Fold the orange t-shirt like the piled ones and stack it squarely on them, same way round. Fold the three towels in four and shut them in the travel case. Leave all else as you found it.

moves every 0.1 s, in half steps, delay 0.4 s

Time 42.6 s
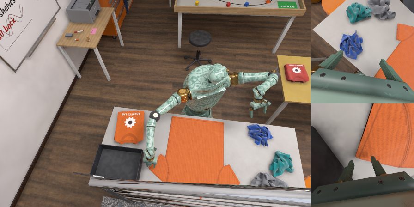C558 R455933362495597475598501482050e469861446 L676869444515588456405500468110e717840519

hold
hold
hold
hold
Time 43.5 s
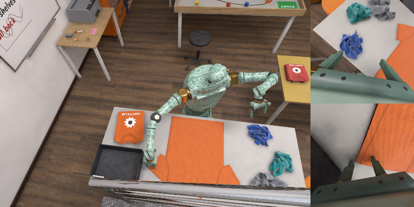C558 R454938362495597475598501482050e471863443 L676869444515588456405500468110e717840519

hold
R500504500
R500506500
hold
R499506502
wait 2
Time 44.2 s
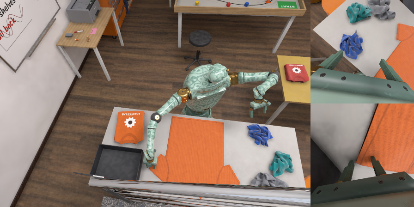C558 R454939362495597475598500482050e471864443 L676869444515588456405500468110e717840519

R502506501500500500494
R504506501500500500487
R504504501
R504504501501500503494
R504504501
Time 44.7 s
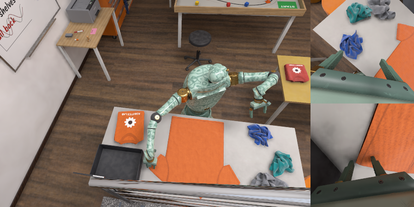C558 R454939362495597474598500482049e471864443 L676869444515588456405500468110e717840519

R504506501502500501494
R506506499
R506506499500498500494
R506506499
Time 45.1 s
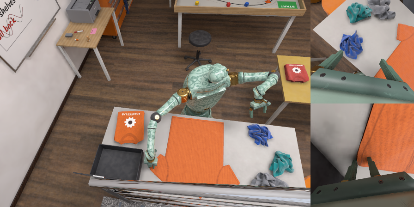C558 R455939361495596474598500482031e471864443 L676869444515588456405500468110e717840519

R504506501502500501494
R506506499
R506506499500500500496
R506504499
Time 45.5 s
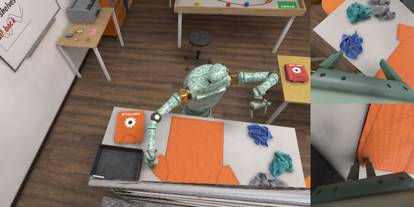C558 R456939361495596474598500482019e471863443 L676869444515588456405500468110e717840519

R504506501500500500495
R506506499
R504506501
hold
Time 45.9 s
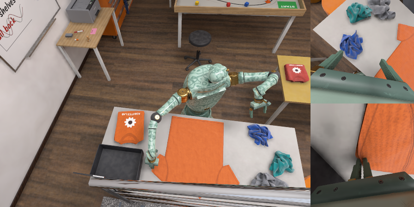C558 R458939361495596474598500482007e471863443 L676869444515588456405500468110e717840519

hold
hold
hold
hold
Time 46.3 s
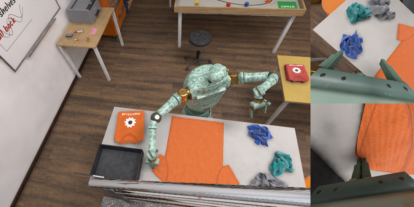C558 R458939361495596474598500482003e471863443 L676869444515588456405500468110e717840519

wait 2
R503488499
R506470499
R507458500
R509454501
R518444498
R525440495
R519458496
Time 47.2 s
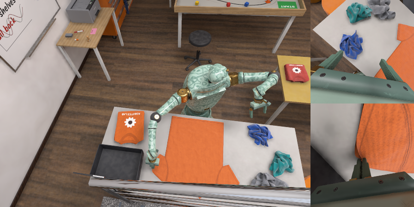C558 R459937361495597474598500482003e470862444 L676869444515589456405500468110e717840519

R508484498
hold
R499500502
hold
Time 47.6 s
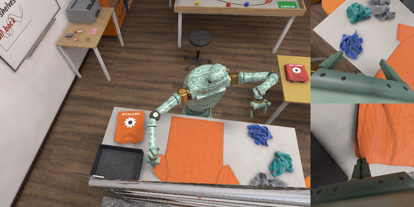C558 R463926360495597474598500482003e469859446 L676869444515588456405500468110e717840519

R502496501
R508476498
R517454497e501482498
R529446496e504476498
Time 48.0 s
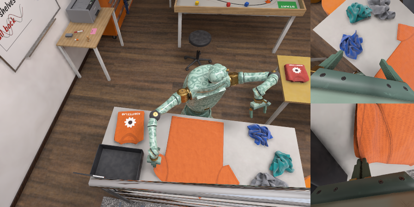C558 R464924360495597475598500482003e469858445 L676869444515588456405500468110e717840519

R539450495
R543454493
R546456492
R552460491
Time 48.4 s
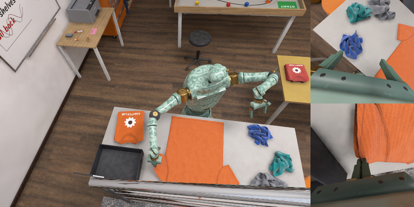C558 R465919359495597474598500482003e469857446 L676869444515588456405500468110e717840519

R556464492
R559468491
R560470490
R563474489
